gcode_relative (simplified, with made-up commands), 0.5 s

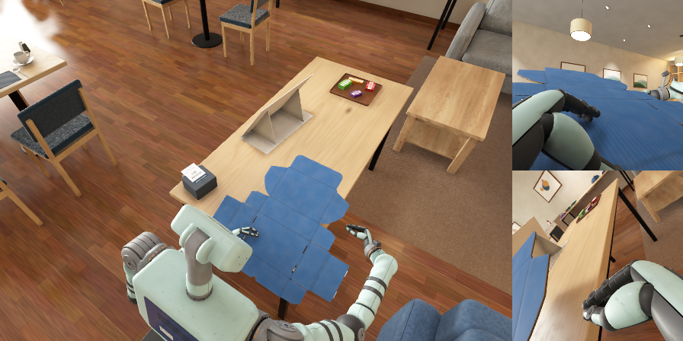R 664 -226 68, -3 100 -9, 95 0 -30, 0, tips 12 35 104, 18 42 106, 3 42 105. L 403 78 15, 20 -88 -43, -85 5 -52, 78, tips 14 6 104, 17 -82 106, 4 -86 105. Base. Camera -91 -295 1195, 54 37 -76, 57 -82 -1

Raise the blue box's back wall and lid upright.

T1 G91 G1 X-3.8 Y5.7 Z12.0 A-0.4 B-2.8 C1.5 S0.0
T2 G91 G1 X0.0 Y0.2 Z-1.2 A-0.1 B0.3 C0.1 S78.4
T2 M100 (thumb) -0.9 -0.5 -0.2
